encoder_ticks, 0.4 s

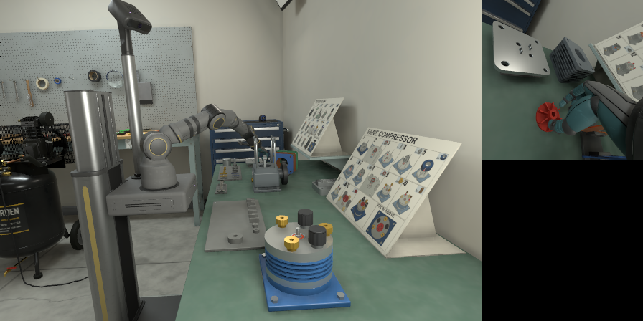R joints -26 64 40 61 -66 37 44, 504 454 35, 0 0 -100, 80 59 0, 19, tips 13 18 104, 13 61 105, 5 37 62. Torso joints 486. Base. Camera 360 -1057 368, 2 98 -20, 100 -3 -4
1756,2776,2502,2737,1301,2463,2548,19,13,18,104,13,61,105,5,37,62,486,0,0,2048

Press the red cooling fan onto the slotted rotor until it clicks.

1749,2788,2486,2738,1290,2447,2565,18,13,18,105,13,61,105,5,37,63,486,0,0,2048
